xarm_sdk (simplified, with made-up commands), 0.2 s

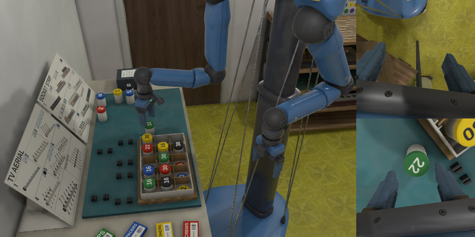R 362 -316 106, 0 -1 -100, 89 46 0, 62. L 169 211 117, 0 0 -100, 5 100 0, 94. Base. Camera 925 743 1042, -45 -65 -62, -81 59 -3
right.set_servo_cartesian([361.9, -316.1, 106.0, -179.9, 0.3, 117.3])
right.set_gripper_position(558)
left.set_servo_cartesian([168.6, 211.0, 116.9, -179.9, -0.2, 176.9])
left.set_gripper_position(850)
base.move(0.0, 0.0, 0.0)

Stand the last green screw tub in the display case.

right.set_servo_cartesian([359.4, -313.3, 104.7, -179.7, -0.2, 118.7])
left.set_servo_cartesian([169.5, 210.7, 116.8, -179.9, -0.2, 176.9])
base.move(-0.1, -0.2, 0.0)
